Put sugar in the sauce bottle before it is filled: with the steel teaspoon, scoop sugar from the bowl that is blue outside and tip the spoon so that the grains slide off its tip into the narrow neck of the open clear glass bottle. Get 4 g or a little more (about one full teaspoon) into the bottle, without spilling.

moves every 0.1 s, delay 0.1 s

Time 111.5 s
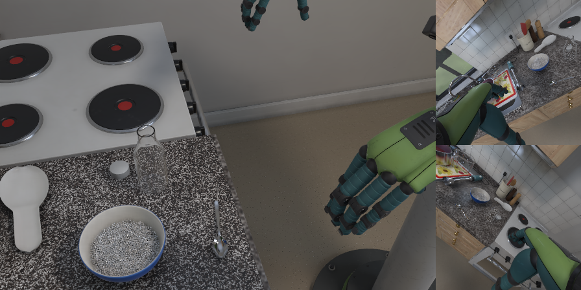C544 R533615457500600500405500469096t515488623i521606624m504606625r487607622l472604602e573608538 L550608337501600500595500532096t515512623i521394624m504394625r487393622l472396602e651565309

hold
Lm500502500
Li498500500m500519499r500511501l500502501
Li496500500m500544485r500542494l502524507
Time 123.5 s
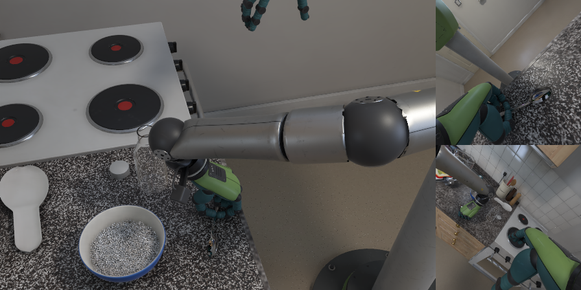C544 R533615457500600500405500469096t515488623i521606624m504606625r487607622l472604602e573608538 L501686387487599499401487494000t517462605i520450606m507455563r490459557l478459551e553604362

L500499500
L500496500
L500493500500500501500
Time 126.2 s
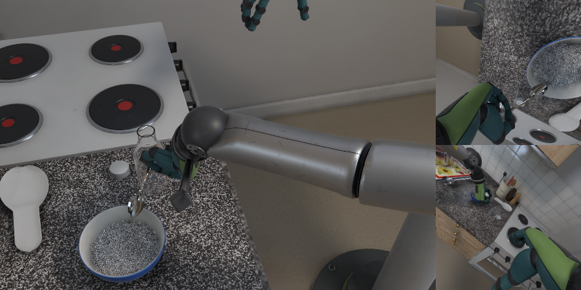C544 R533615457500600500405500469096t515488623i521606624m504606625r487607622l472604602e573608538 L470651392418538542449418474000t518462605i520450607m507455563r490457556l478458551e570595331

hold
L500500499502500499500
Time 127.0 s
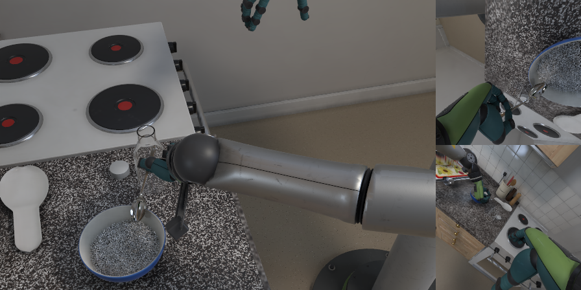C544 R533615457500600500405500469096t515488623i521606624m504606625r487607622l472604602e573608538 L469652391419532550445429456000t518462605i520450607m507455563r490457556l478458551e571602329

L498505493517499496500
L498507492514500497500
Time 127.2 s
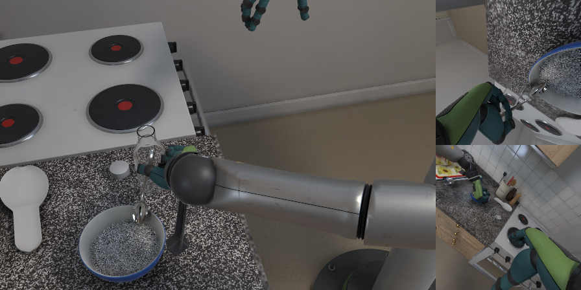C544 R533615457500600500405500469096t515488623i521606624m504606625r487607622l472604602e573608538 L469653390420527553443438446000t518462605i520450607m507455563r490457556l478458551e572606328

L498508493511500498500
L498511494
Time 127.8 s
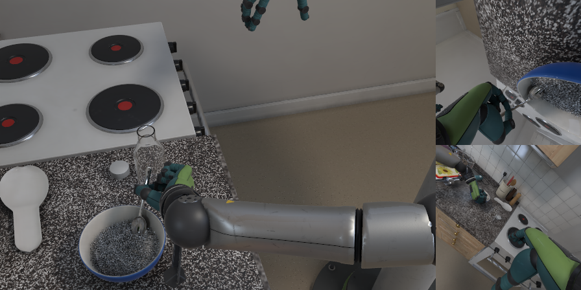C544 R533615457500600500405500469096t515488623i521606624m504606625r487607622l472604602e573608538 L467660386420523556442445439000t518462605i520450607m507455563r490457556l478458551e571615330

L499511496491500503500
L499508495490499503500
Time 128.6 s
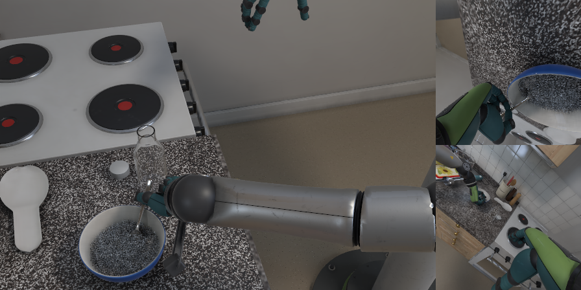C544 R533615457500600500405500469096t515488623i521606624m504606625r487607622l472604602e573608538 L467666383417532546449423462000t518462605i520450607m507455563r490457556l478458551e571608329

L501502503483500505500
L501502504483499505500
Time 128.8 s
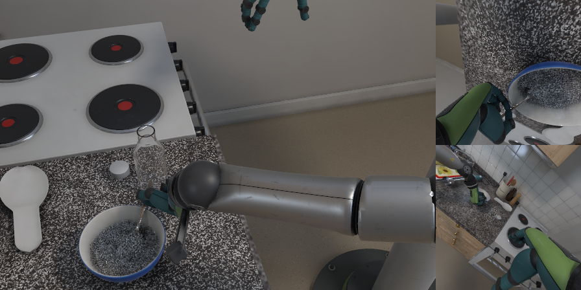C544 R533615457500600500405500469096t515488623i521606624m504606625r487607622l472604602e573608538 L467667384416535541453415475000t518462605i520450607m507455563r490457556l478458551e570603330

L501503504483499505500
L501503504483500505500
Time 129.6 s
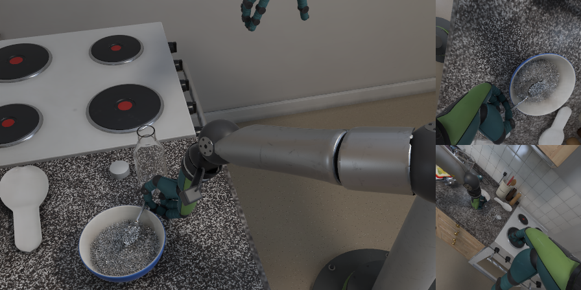C544 R533615457500600500405500469096t515488623i521606624m504606625r487607622l472604602e573608538 L467669385410537524466408517000t518462605i520450607m507455563r490457556l478458551e565593337

L499497499494500502500
hold
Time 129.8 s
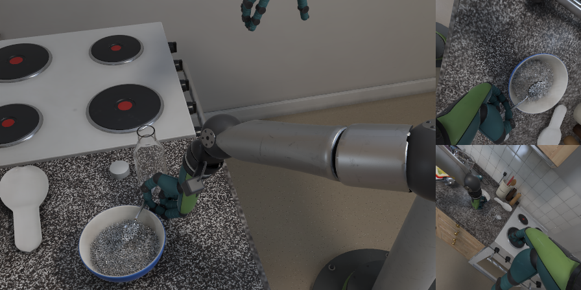C544 R533615457500600500405500469096t515488623i521606624m504606625r487607622l472604602e573608538 L467668384410537522468408523000t518462605i520450607m507455563r490457556l478458551e564593338

hold
hold
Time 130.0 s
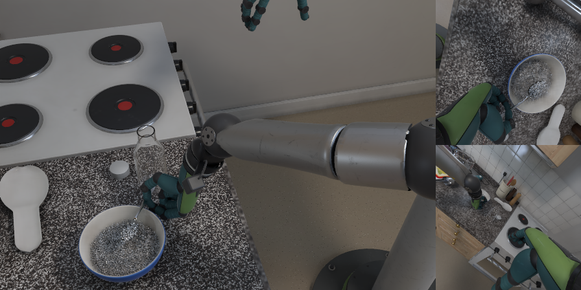C544 R533615457500600500405500469096t515488623i521606624m504606625r487607622l472604602e573608538 L467668384409537521468408524000t518462605i520450607m507455563r490457556l478458551e564593338

hold
hold
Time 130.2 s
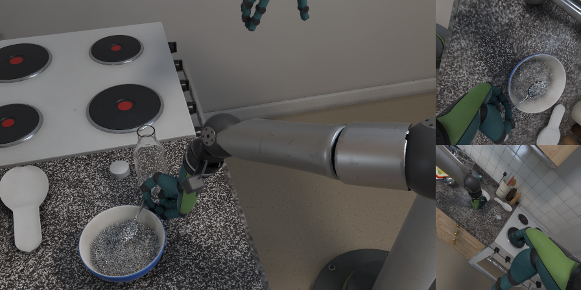C544 R533615457500600500405500469096t515488623i521606624m504606625r487607622l472604602e573608538 L467668384409537521468408524000t518462605i520450607m507455563r490457556l478458551e564593338

hold
hold
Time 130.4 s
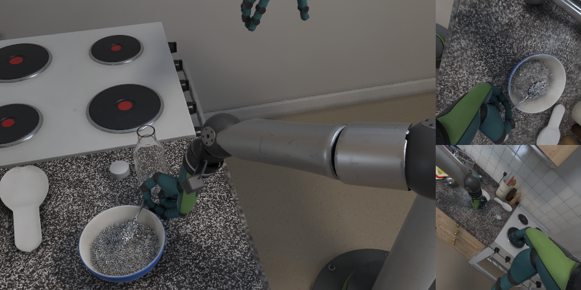C544 R533615457500600500405500469096t515488623i521606624m504606625r487607622l472604602e573608538 L467668384409537521468408524000t518462605i520450607m507455563r490457556l478458551e564593338

hold
hold
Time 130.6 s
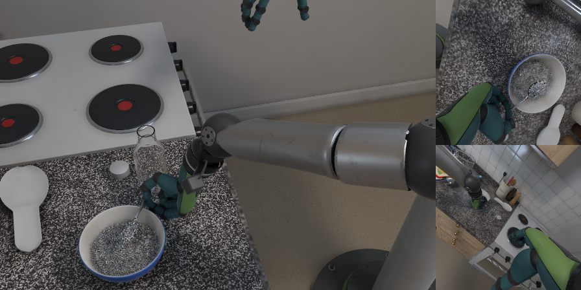C544 R533615457500600500405500469096t515488623i521606624m504606625r487607622l472604602e573608538 L467668384409537521468408524000t518462605i520450607m507455563r490457556l478458551e564593338

Lt504483488i503513491
hold
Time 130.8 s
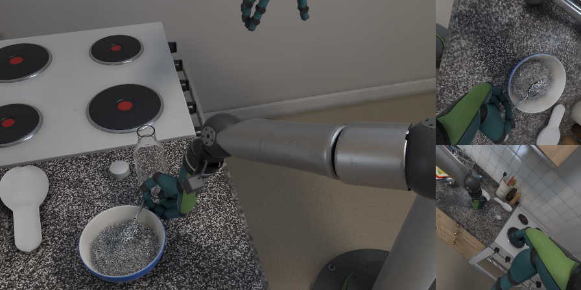C544 R533615457500600500405500469096t515488623i521606624m504606625r487607622l472604602e573608538 L467668384409537521468408524000t519462605i520450607m507455563r490457556l478458551e564593338

hold
hold
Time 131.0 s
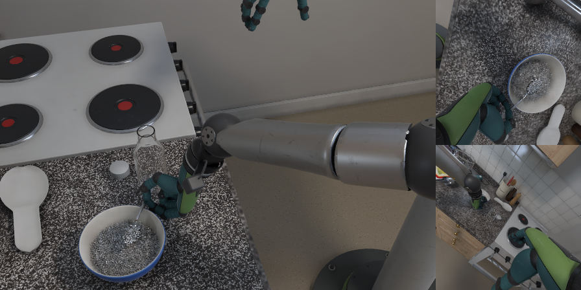C544 R533615457500600500405500469096t515488623i521606624m504606625r487607622l472604602e573608538 L467668384409537521468408524000t520461605i520450606m507455563r490457556l478458551e564593338

hold
hold
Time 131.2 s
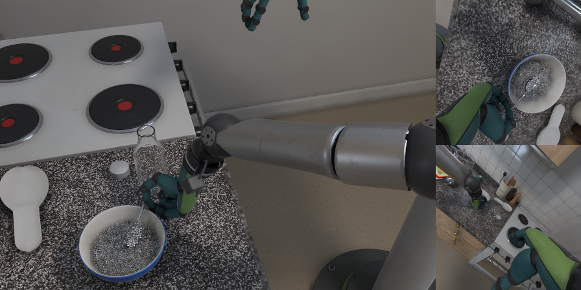C544 R533615457500600500405500469096t515488623i521606624m504606625r487607622l472604602e573608538 L467668384409537521468408524000t520461605i520450606m507455563r490457556l478458551e564593338

hold
hold
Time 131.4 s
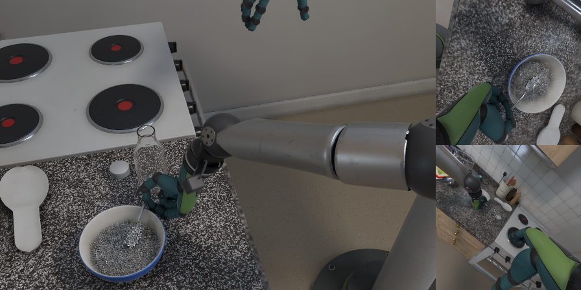C544 R533615457500600500405500469096t515488623i521606624m504606625r487607622l472604602e573608538 L467668384409537521468408524000t520461605i520450606m507455563r490457556l478458551e564593338

hold
hold
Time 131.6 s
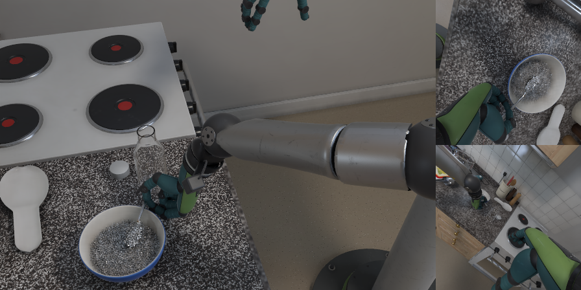C544 R533615457500600500405500469096t515488623i521606624m504606625r487607622l472604602e573608538 L467668384409537521468408524000t520461605i520450606m507455563r490457556l478458551e564593338

hold
hold
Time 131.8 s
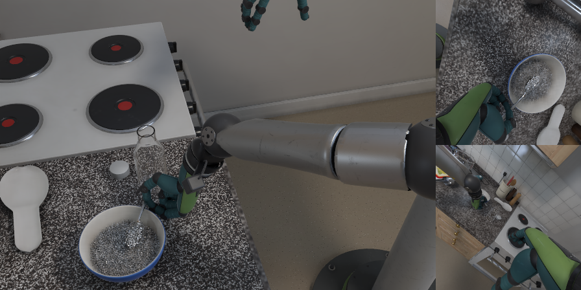C544 R533615457500600500405500469096t515488623i521606624m504606625r487607622l472604602e573608538 L467668384409537521468408524000t520461605i520450606m507455563r490457556l478458551e564593338

hold
hold
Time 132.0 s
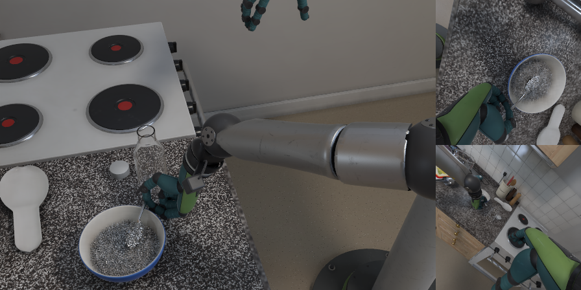C544 R533615457500600500405500469096t515488623i521606624m504606625r487607622l472604602e573608538 L467668384409537521468408524000t520461605i520450606m507455563r490457556l478458551e564593338

hold
Lt501483488i503513493
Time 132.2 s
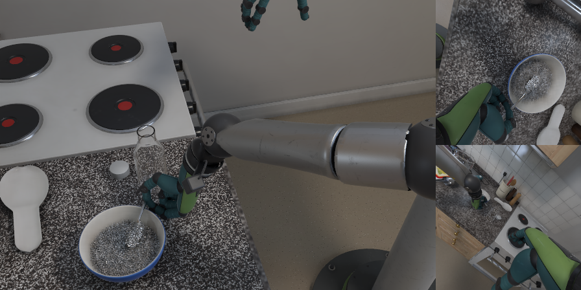C544 R533615457500600500405500469096t515488623i521606624m504606625r487607622l472604602e573608538 L467668384409537521468408524000t520461605i520450606m507455563r490457556l478458551e564593338

hold
hold
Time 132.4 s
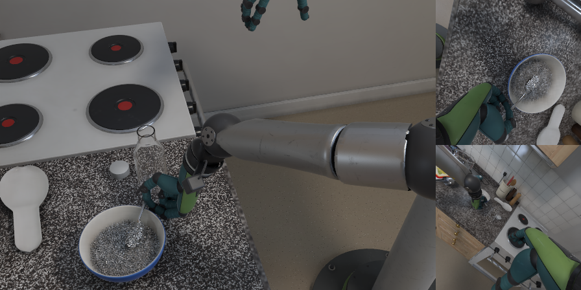C544 R533615457500600500405500469096t515488623i521606624m504606625r487607622l472604602e573608538 L467668384409537521468408524000t520461606i520450606m507455563r490457556l478458551e564593338

hold
hold
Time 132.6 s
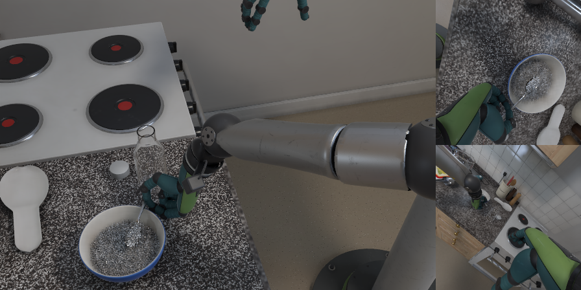C544 R533615457500600500405500469096t515488623i521606624m504606625r487607622l472604602e573608538 L467668384409537521468408524000t520462606i520450607m507455563r490457556l478458551e564593338

hold
hold
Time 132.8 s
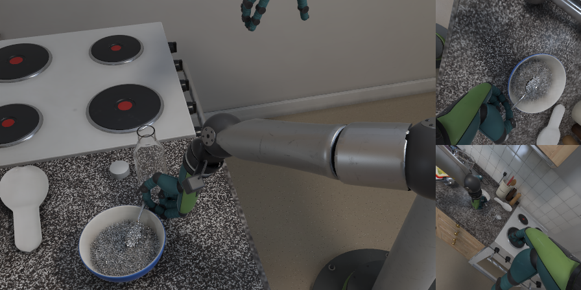C544 R533615457500600500405500469096t515488623i521606624m504606625r487607622l472604602e573608538 L467668384409537521468408524000t520462606i520450607m507455563r490457556l478458551e564593338

L501499500499500500500
L501499500498500500500
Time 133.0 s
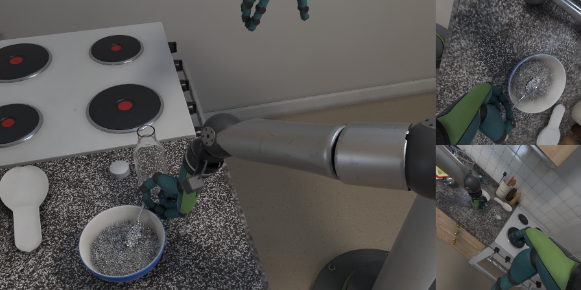C544 R533615457500600500405500469096t515488623i521606624m504606625r487607622l472604602e573608538 L467668384409537521468408524000t520462606i520450607m507455563r490457556l478458551e564593338

L500498501496501499500
L500496501495501498500
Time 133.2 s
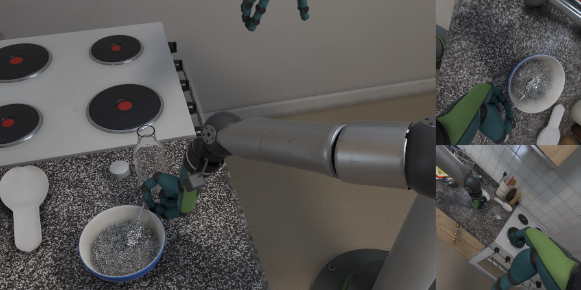C544 R533615457500600500405500469096t515488623i521606624m504606625r487607622l472604602e573608538 L467667384410538520468409527000t520462606i520450607m507455563r490457556l478458551e564592339

L501494502494501498500
L501492502494501499500
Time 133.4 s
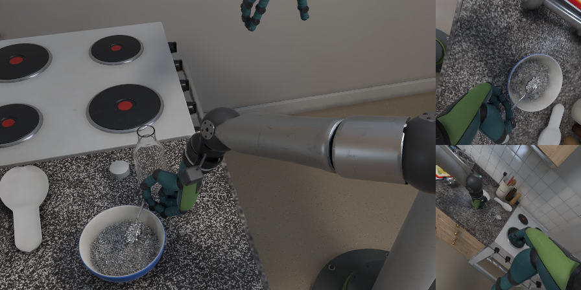C544 R533615457500600500405500469096t515488623i521606624m504606625r487607622l472604602e573608538 L467666385410540520467411531000t520462606i520450607m507455563r490457556l478458551e563591340

L501488503494501499500
L501485504495501500500
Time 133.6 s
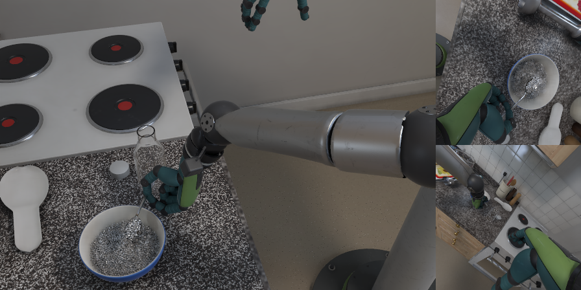C544 R533615457500600500405500469096t515488623i521606624m504606625r487607622l472604602e573608538 L468664385411541519467412534000t520462606i520450607m507455563r490457556l478458551e563590341

L501483505497502500500
L501482505498502500500
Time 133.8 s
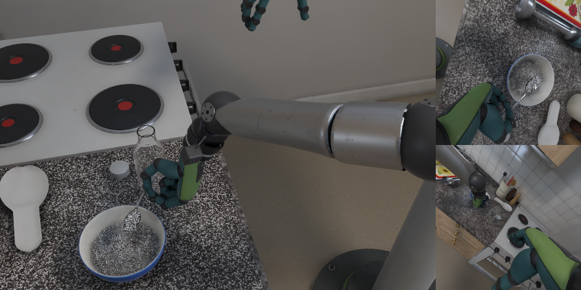C544 R533615457500600500405500469096t515488623i521606624m504606625r487607622l472604602e573608538 L468660386411542519467413538000t520462606i520450607m507455563r490457556l478458551e563587342

L501483505498501500500
L501487504498501500500
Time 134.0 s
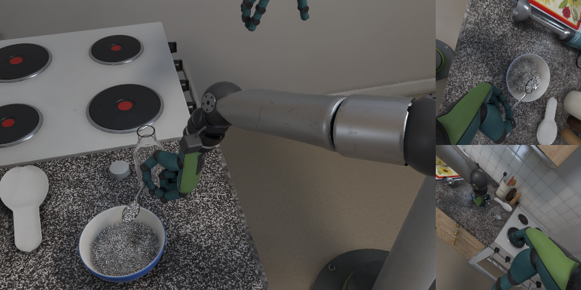C544 R533615457500600500405500469096t515488623i521606624m504606625r487607622l472604602e573608538 L468657387411542519468414539000t520462606i520450607m507455563r490457556l478458551e563586342

L500491503
L500495501
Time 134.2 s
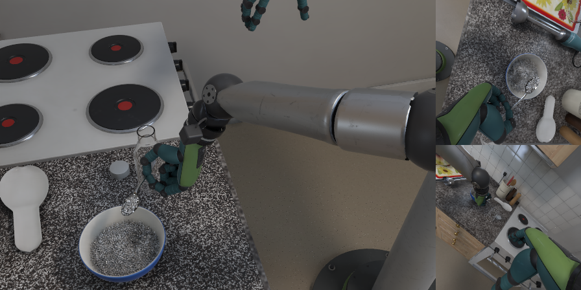C544 R533615457500600500405500469096t515488623i521606624m504606625r487607622l472604602e573608538 L468654388411542519468414541000t520462606i520450607m507455563r490457556l478458551e563585342

L499497501
Lt501483487
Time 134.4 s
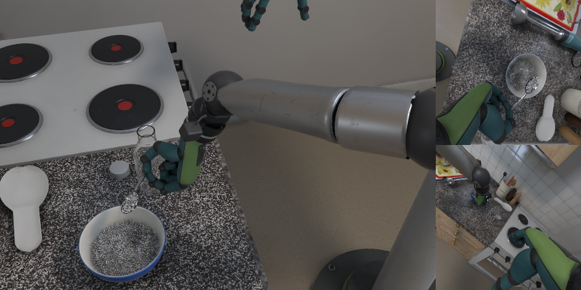C544 R533615457500600500405500469096t515488623i521606624m504606625r487607622l472604602e573608538 L468653388411542519468414541000t520462606i520450607m507455563r490457556l478458551e563584342

L500500500
hold
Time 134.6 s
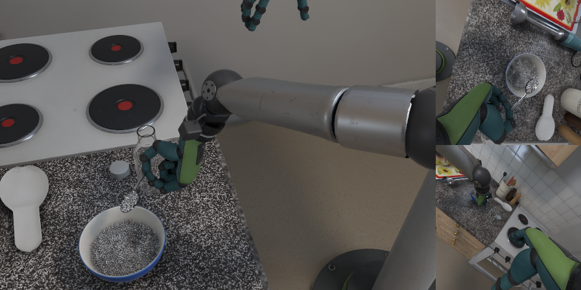C544 R533615457500600500405500469096t515488623i521606624m504606625r487607622l472604602e573608538 L468653388411542519468414541000t520462606i520450607m507455563r490457556l478458551e563584342

hold
hold
